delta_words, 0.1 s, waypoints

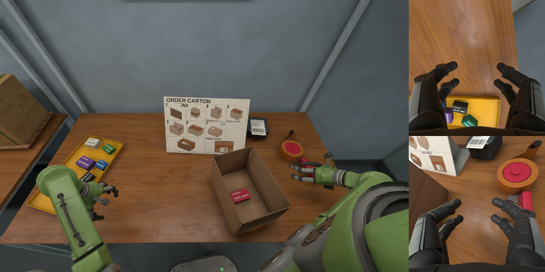R 416 686 380, -44 68 59, 89 25 38, 56, tips 18 -36 146, 18 36 147, -18 36 147, -18 -36 147. L -388 693 232, 5 100 8, -34 9 -94, 72, tips 18 44 147, 18 -44 147, -18 -44 147, -18 43 147. Base. Camera 800, 0 77 64, 100 0 0

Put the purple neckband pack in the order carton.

R right 1 tipaway 0 close 1t500499500i500500500m500500500r500500500 L left 72 down 8 near 31 tipnear 1 ccw 3 tipleft 1 open 1t500499500i500500500m500500500r500500500 B500500500
